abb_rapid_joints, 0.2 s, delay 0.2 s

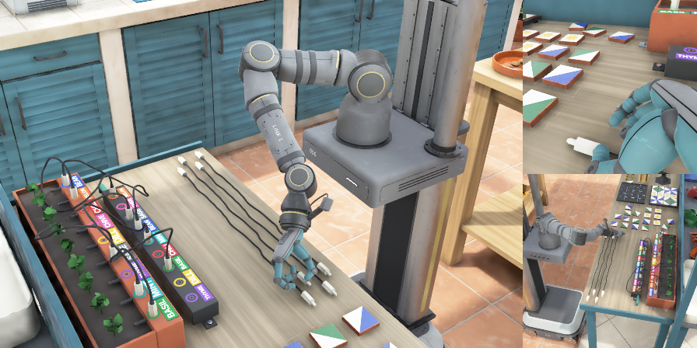R joints 33 79 63 120 -159 32 149, 442 294 26, -7 71 -71, 100 3 -8, 14, tips 14 21 91, 14 58 91, 5 37 62. Torso joints 574. Base. Camera 954 982 841, -44 -72 -54, -85 52 0
MoveAbsJ [33.3,78.7,62.5,120.1,-159.1,32.4,149.5], vmax, fine, tool0;
g_MoveTo 13.5;
Set_thumb [13.6,21.1,90.7];
Set_index [14.3,57.7,91.4];
Set_middle [5.4,36.6,62.5];
Set_torso [574.5];
Set_base [0.0,0.0,0.0];

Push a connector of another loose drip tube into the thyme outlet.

MoveAbsJ [31.7,88.7,63.3,115.8,-160.3,35.4,142.3], vmax, fine, tool0;
g_MoveTo 13.4;
Set_thumb [13.6,21.0,90.8];
Set_index [14.1,57.0,91.7];
Set_middle [4.6,36.6,62.0];
Set_torso [575.5];
